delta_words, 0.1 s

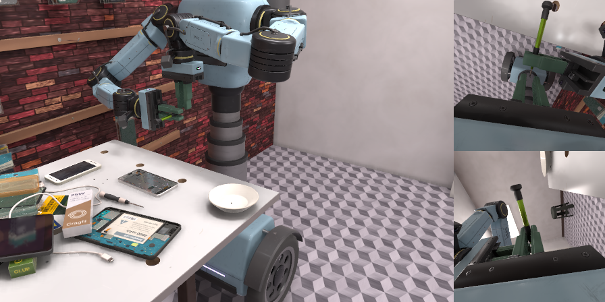R -136 308 980, 84 -1 -54, 1 100 0, 8. L -121 290 1018, 1 100 0, -84 0 55, 14. Camera 427, 0 39 92, 100 0 0

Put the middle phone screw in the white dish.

R right 0 tipaway 0 close 8 L left 1 down 9 away 1
